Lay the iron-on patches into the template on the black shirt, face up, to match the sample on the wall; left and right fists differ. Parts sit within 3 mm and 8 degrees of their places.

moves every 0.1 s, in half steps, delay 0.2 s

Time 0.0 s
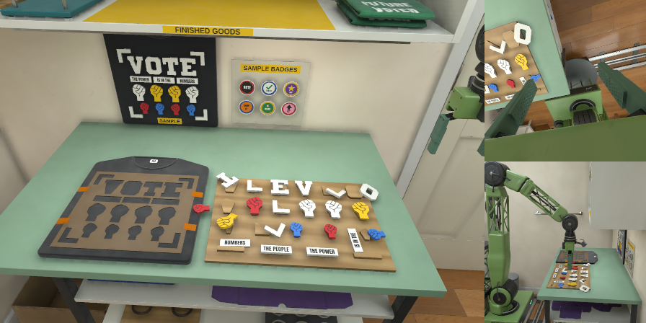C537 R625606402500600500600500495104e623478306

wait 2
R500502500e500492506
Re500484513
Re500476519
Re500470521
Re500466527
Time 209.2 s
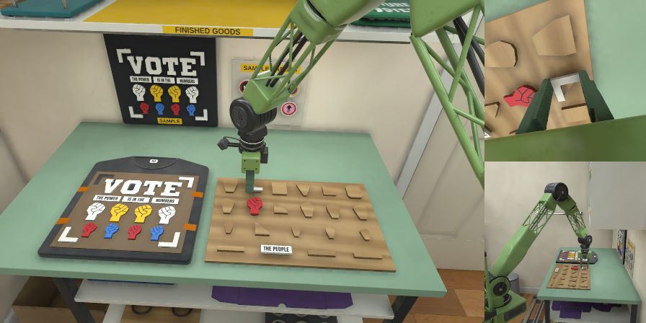C537 R508657428500600500505500600043e557502376

R493484502
R497494501
hold
hold
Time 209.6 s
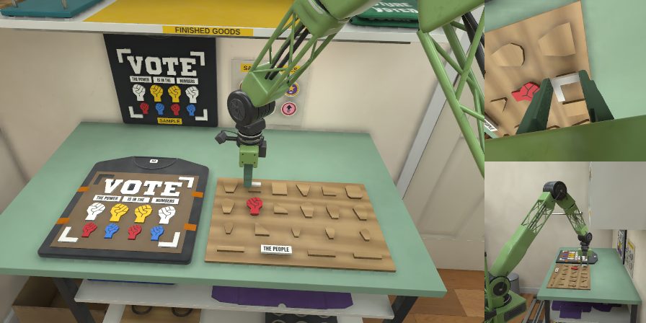C537 R506653428500600500505500600043e557500374

R489496501500508500500
R475490500500518500500
R455488503500530500500
R436488505500536500500
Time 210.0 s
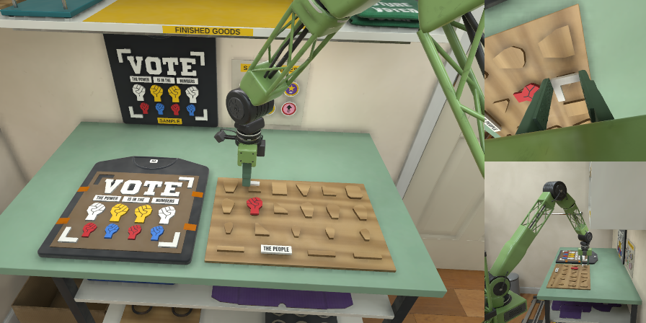C537 R504652428500600500512500599043e557501374

R414488509500538500500
R399490508500540500500
R393494508500540500500
R390496510500540500500
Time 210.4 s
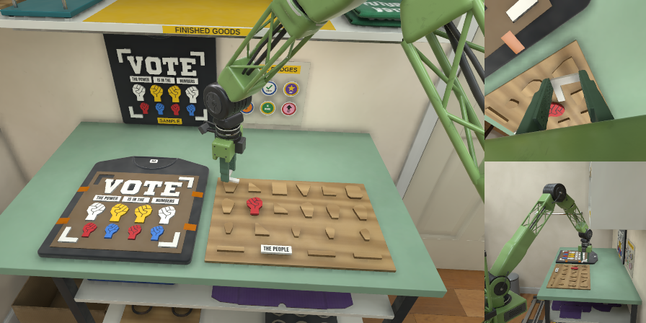C537 R487649429500600500539500592043e548506373

R392498510500540500500
R392500510499540502500
R393502508501538503500
R393500508502538501500
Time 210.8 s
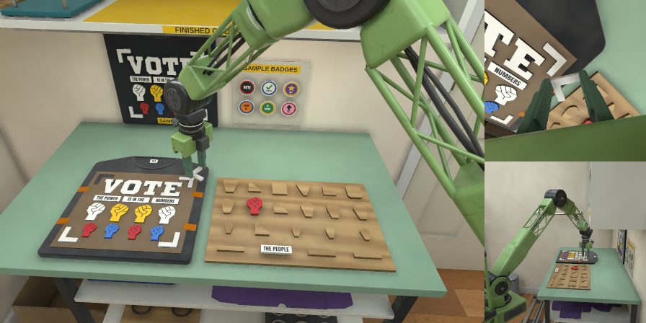C537 R467649431501600499562500579043e538513373

R391502508500540500500
R392502510499540502500
R392502510501538503500
R393502508502538501500
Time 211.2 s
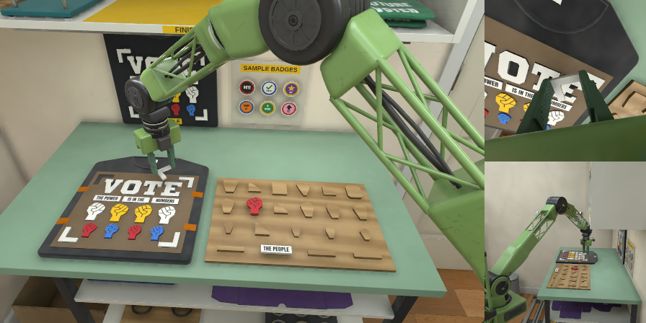C537 R443649433501600499582500557043e525526374

R393506508500540500500
R395510509499540502500
R407516511501540503500
R420522509502538501500
